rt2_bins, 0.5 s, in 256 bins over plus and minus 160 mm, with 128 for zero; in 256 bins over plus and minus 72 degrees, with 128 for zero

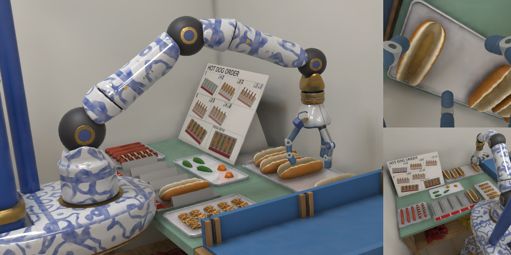R 623 -147 102, -2 0 -100, 0 100 0, 94, tips 0 -55 146, 48 27 146, -47 28 147. Base. Camera -297 -1445 609, 40 89 -24, 90 -43 -9

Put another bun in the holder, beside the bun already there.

0 142 118 128 128 128 128 86 128 128 128 128 128 128 128 128 128 128 128 128
